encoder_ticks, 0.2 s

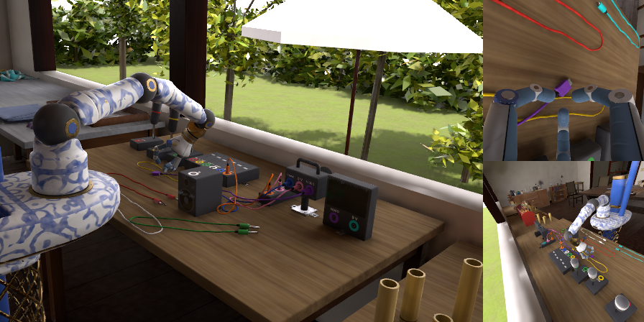R joints -21 75 -18 49 -131 -87 99, 554 254 793, -45 44 -77, 32 89 32, 28, tips 0 -23 132, 19 11 132, -19 11 133. Torso joints 514. Base. Camera -421 -1157 1376, 67 68 -31, 72 -69 5
1812,2900,1839,2610,563,1056,3179,28,0,-23,132,19,11,132,-19,11,133,514,0,0,2048

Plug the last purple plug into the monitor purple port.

1806,2898,1841,2634,568,1076,3172,28,0,-22,132,19,11,132,-19,11,133,513,0,0,2048
